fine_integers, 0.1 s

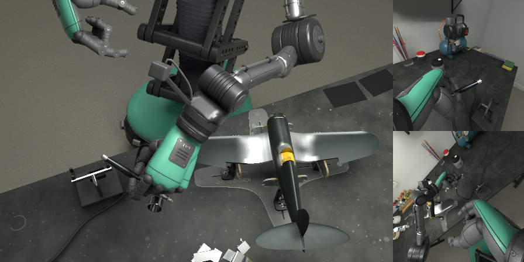R 483 67 277, -44 79 -43, 80 12 -58, 40, tips 15 9 124, 15 84 125, 6 44 74, -10 40 66, -21 39 60. L 685 169 147, 19 -62 -76, -97 -26 -4, 0, tips 16 -36 105, 19 -55 107, 6 -45 63, -11 -42 56, -22 -42 51. Camera 924 389 748, -52 -22 -83, -39 92 0
48304,6673,27747,-15657,-12819,-2314,3965,1475,931,12442,1491,8430,12519,610,4361,7404,-987,4025,6590,-2133,3903,5955,68453,16898,14693,20722,-16204,7966,0,1634,-3644,10535,1877,-5524,10714,623,-4521,6289,-1052,-4233,5573,-2225,-4234,5084

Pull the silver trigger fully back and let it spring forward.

49141,6673,27596,-14660,-11506,-2490,3972,1478,921,12442,1486,8449,12519,610,4362,7415,-991,4028,6593,-2108,3904,5966,66151,15770,15615,19202,-16231,9148,0,1992,-5516,9396,2330,-3640,9371,623,-4453,6257,-1026,-4221,5596,-2170,-4193,5109
